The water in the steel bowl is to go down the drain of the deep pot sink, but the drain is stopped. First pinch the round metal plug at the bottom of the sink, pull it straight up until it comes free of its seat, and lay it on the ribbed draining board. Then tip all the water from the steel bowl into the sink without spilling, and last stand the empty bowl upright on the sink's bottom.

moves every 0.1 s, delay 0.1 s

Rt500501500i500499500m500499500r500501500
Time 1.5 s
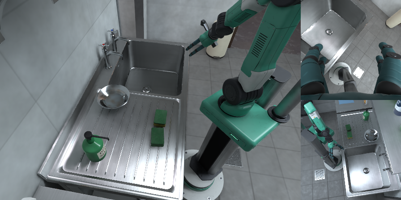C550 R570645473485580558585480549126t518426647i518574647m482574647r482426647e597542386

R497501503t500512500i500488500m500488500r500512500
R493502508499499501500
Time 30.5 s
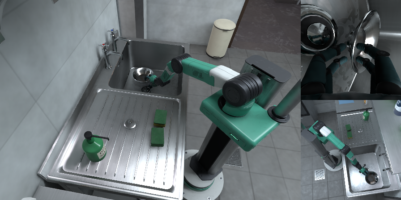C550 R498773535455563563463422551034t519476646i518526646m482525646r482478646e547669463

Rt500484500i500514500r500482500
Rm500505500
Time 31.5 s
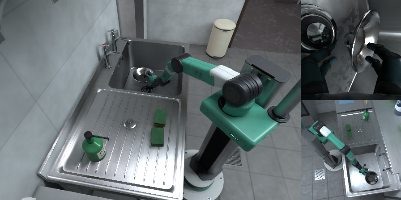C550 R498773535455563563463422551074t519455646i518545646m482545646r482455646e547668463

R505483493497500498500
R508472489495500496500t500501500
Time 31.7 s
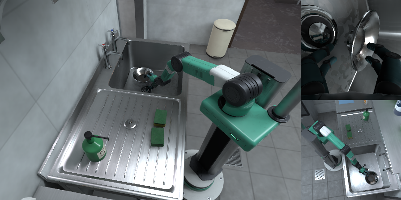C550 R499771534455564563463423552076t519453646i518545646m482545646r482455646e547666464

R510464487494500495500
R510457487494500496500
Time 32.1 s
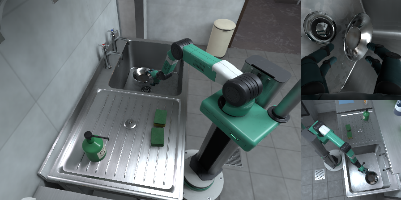C550 R503757529459570558459429557075t519454646i518545646m482545646r482455646e545647467

R503442498
R502441499
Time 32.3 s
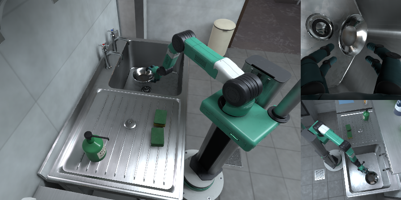C550 R504746528460572557459431559075t519454646i518545646m482545646r482455646e545635467

R502441500499500499500
R502441500
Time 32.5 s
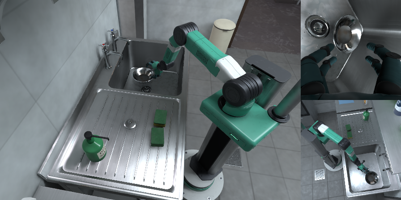C550 R504735528460572556459431560075t519454646i518545646m482545646r482455646e546624466

R502440500499501499500
R503441500499501499500
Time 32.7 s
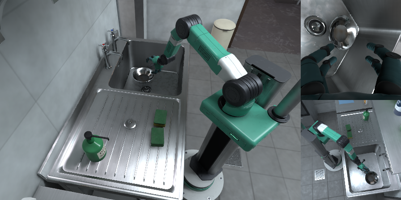C550 R505724528461573556458432560075t519454646i518545646m482545646r482455646e547613464

R502443500499501499500
R502448500
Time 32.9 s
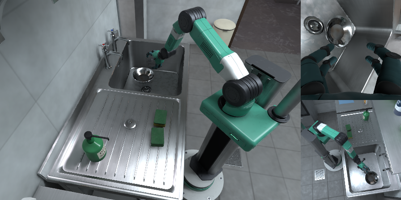C550 R505712528462574556458432561075t519454646i518545646m482545646r482455646e549603461

R501459500
R501470501
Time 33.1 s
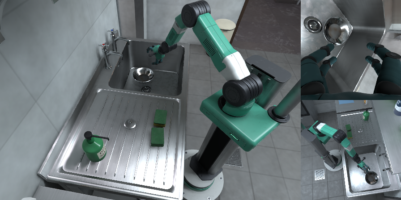C550 R506702528462574556458433561075t519454646i518545646m482545646r482455646e551595458

R501484500
hold
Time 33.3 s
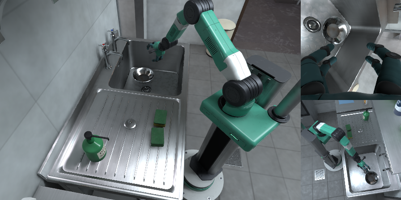C550 R506697528462574556458433561075t519454646i518545646m482545646r482455646e553590456

hold
hold
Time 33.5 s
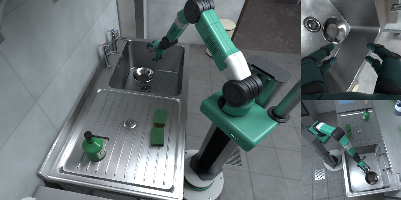C550 R506696528462574556458433561075t519454646i518545646m482545646r482455646e553588455

hold
hold
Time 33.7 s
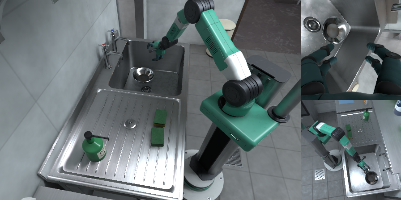C550 R506696528462574556458433561075t519454646i518545646m482545646r482455646e553589455

hold
hold
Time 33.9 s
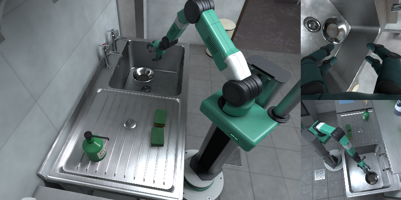C550 R506696528462574556458433561075t519454646i518545646m482545646r482455646e553589455

R501500501
hold
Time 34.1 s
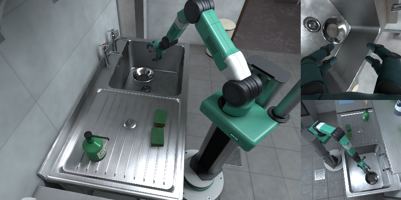C550 R506696528462574556458433561075t519454646i518545646m482545646r482455646e553589455

hold
hold
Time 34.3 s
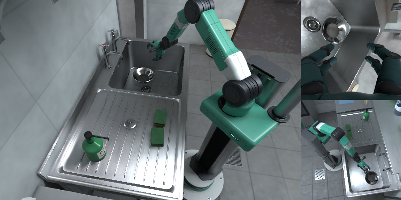C550 R506696528462574556458433561075t519454646i518545646m482545646r482455646e553589455

hold
hold
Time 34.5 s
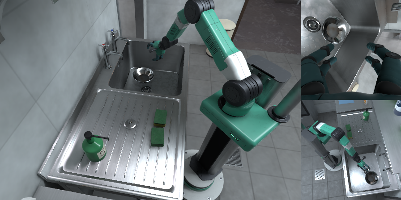C550 R506696528462574556458433561075t519454646i518545646m482545646r482455646e553589455

hold
hold
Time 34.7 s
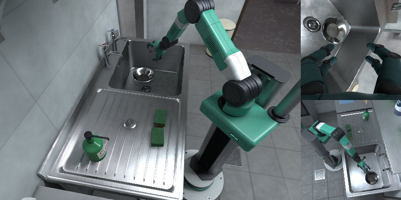C550 R506696528462574556458433561075t519454646i518545646m482545646r482455646e553589455

hold
hold
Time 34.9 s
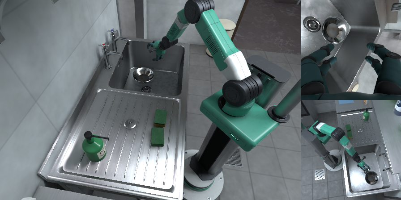C550 R506696528462574556458433561075t519454646i518545646m482545646r482455646e553589455

hold
hold
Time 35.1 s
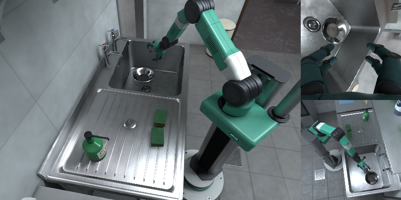C550 R506696528462574556458433561075t519454646i518545646m482545646r482455646e553589455

hold
hold
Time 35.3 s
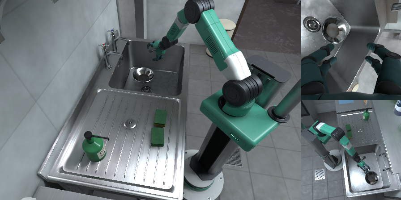C550 R506696528462574556458433561075t519454646i518545646m482545646r482455646e553589455

hold
hold
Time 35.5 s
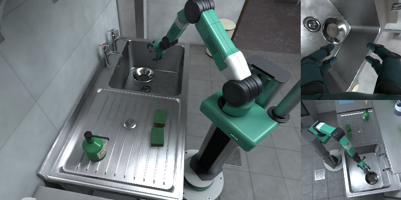C550 R506696528462574556458433561075t519454646i518545646m482545646r482455646e553589455

done
